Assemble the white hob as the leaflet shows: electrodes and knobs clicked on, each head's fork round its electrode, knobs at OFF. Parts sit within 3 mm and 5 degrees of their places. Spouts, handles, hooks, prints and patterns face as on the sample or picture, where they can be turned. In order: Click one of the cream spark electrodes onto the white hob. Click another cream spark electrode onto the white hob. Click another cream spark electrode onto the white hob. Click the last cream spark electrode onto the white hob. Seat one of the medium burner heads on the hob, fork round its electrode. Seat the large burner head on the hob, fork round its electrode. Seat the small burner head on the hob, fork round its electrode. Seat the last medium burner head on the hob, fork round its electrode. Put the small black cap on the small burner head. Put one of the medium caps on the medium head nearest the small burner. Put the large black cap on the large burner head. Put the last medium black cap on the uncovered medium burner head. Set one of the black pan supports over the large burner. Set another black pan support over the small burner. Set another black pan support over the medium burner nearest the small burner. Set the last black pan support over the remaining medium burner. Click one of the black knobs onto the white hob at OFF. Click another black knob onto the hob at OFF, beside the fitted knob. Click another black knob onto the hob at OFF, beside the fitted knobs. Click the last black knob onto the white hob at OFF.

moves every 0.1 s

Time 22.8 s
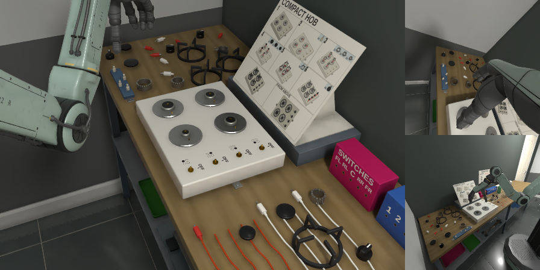C541 R449622490500600500526500597115t519487648i527625649m505626650r484626645e428623398

hold
Rm500498500
Ri497500500m500477498r500488501
Ri495500500m501448482r500451492
Ri493500499m502436455r502430465
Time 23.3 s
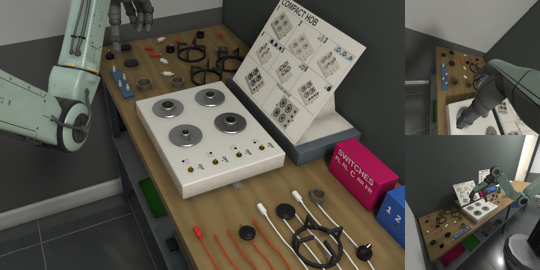C541 R449622490500600500526500597105t519487648i525625649m505598646r484607646e428623398

Rm502454450r503441438
Rm502480465r504473445
Rm501496486
Rm500498492r500500491
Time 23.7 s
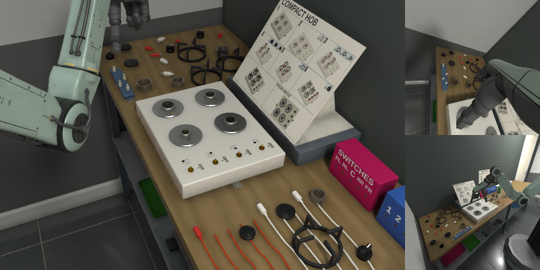C541 R449622489500600500526500597081t520487647i520621650m508553595r487549581e428623398

Ri500501500m500500494
R500501501t500503501i500497500
R499503502t500507501i500494500
R496511507500502500500t500510501i500491500
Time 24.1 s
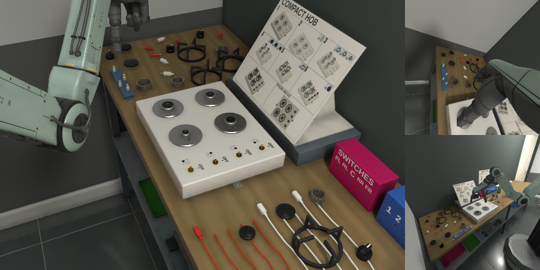C541 R448624490500600500526500596073t520492649i520615650m508553590r487548580e428623398

R494522514500504500500t500511500i500490500
R491532521500506500500t500510500i500490500
R488539526500508500500t500510500i500490498
R487543528501508500500t500510500i500490492
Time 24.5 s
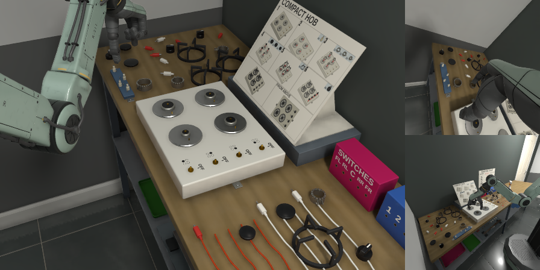C541 R445636498499600499535501594055t520504649i520604650m508553590r487548580e424624398

R487544528501508499500t500510495i501490486
R487544529501508499500t501511488i502491483
R487543529501508500500t501510484i502491488
R488542528501508500500t501506487i501491495
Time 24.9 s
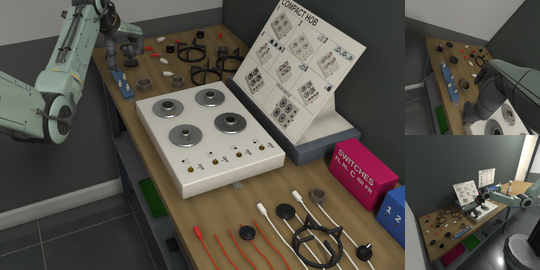C541 R439659513499600498547502588032t521520635i522588631m508553590r487548580e419622401

R488539526502507499500t501506491i501490499
R489535523502506499500t501508495i501493500
R490531520501506500500t501510498i501495500
R493526517501505500500t500509499i500496500
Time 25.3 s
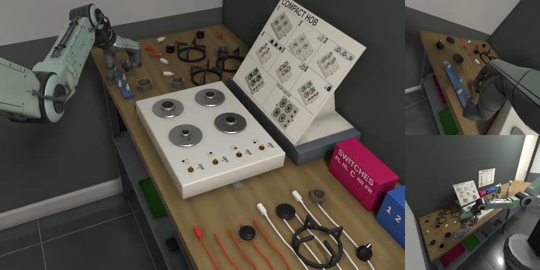C541 R435674522500600498555502583018t522529629i523580630m508553590r487548580e416615409

R495516512502503500500t500506500i500497500
R497507506t500501500
R499501502501501500500t500501500
Rt500502500
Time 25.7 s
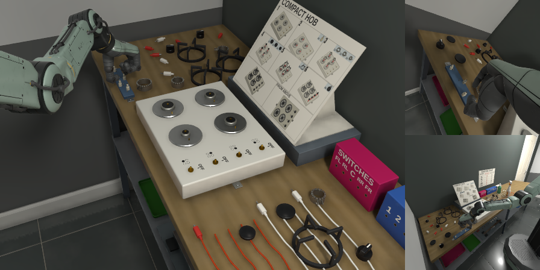C541 R434677525500600500557500582013t522533629i523577630m508553590r487548580e415612412

Rt500501499i500498499
Rt501503498i501495498m500500497r500500497
Rt500501500i500499500m500499500r499500500
Rt500503500i500498500m500500499r500500499
Rt500500501i500503501m500500502r500500502
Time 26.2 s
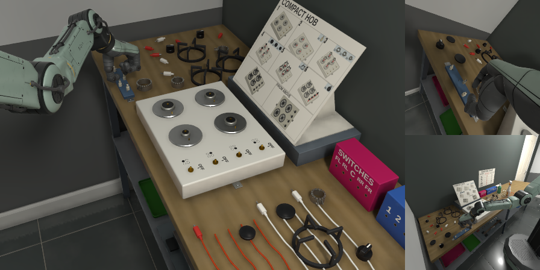C541 R434677525500600500557500582009t522536628i524575630m508552588r486548579e415612412

Ri500502501
R500501500r500500501
R498502501
R496505502500500499500
R496511502
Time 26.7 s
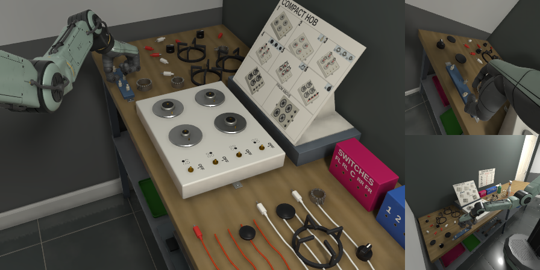C541 R433677525500600500557500582010t522536629i524577631m508552590r487548580e414611413

R498515501
R499513501
R500508501
R500503500
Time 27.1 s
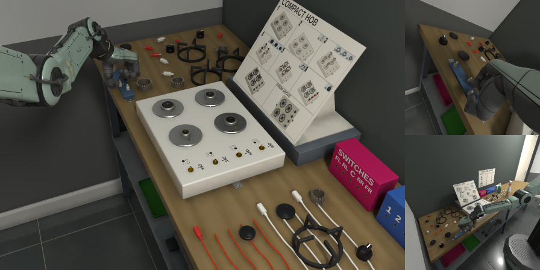C541 R432683526501600500557500582010t522536629i524577631m508552590r487548580e414609414

hold
hold
Rt500502500i500498500
Rt500505500i500495500
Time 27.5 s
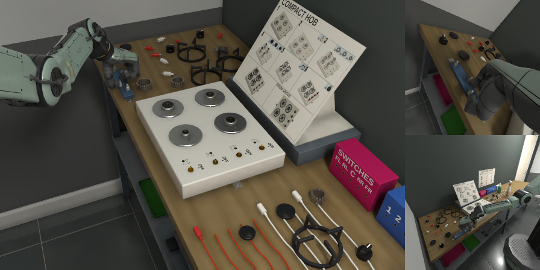C541 R432684526501600500557500582009t522536629i524577631m508552590r487548580e414610414

Ri500495500
Ri501495500
Ri501495500
Rt500501500i501495500
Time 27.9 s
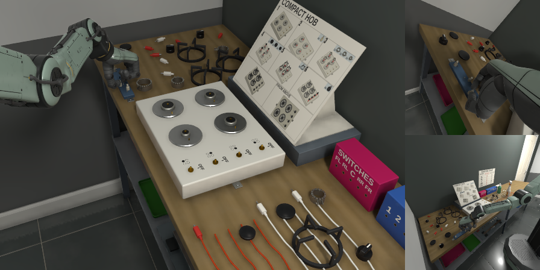C541 R432684526500600500557500582001t522541629i525569631m508552590r487548580e414610414

Rt500502500i500495500
Rt500504500i500495500
Rt500504500i501495500
Rt500499500i500499500
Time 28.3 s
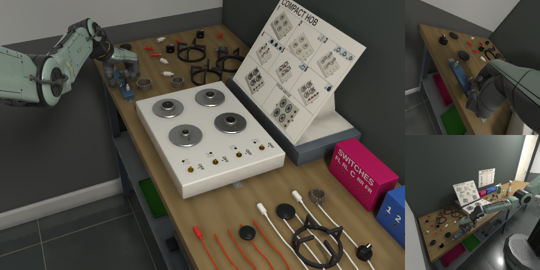C541 R432684526500600500557500582000t522543629i525566632m508552590r487548580e414610414

Rt500502499i500497498m500500499r500500499
Rt500504498i500496497m500499496r500500496
hold
Rt501505498i501496498m500500496r500500496
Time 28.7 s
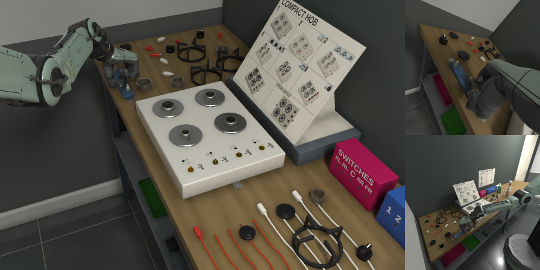C541 R432684526500600500557500582000t522542629i525565631m508552586r487548576e414610414

Rm500500496r500500497
Rm500500496r500500497
Rm500500496r500501497
hold
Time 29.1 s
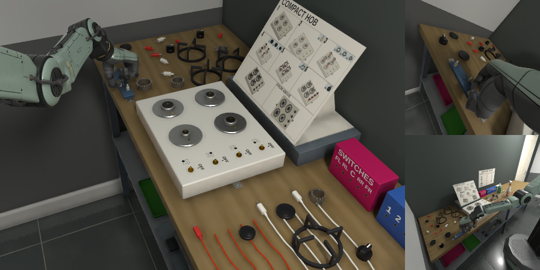C541 R432684526500600500557500582000t522542629i525565631m508552581r487549572e414610414

R500499500m500501497r500501497
R500498500
R500494500
R500490499m500501499r500501499
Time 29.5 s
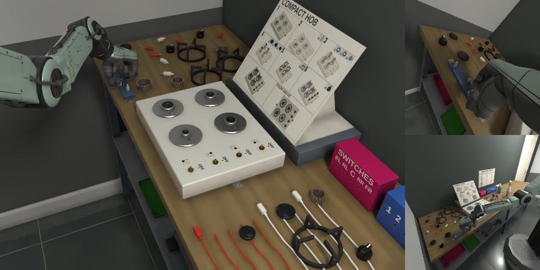C541 R432682526500600500557500582000t522542629i525565632m508553579r487550570e414610414

R501486499
R504483496
R510481487500502500500
R516482477500504500500
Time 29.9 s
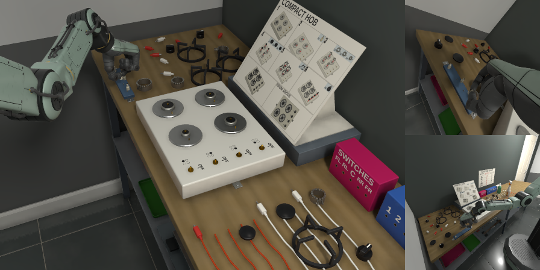C541 R435674522501600500559499581000t522542629i525565632m508554578r486551569e415615410

R523484470500505500500
R527487465500506500500
R529490460499506500500
R531492458499506500500
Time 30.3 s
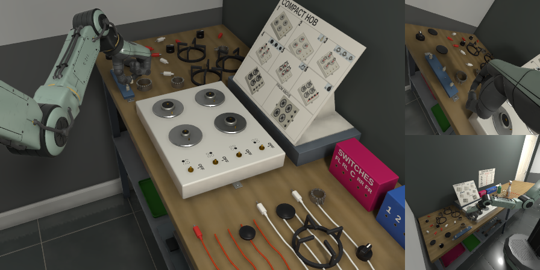C541 R447668505501600501566499575000t522542629i525565632m508554578r486551569e418626397

R532493457499507500500
R532492457499507500500
R533492457500507500500
R533493457500507499500
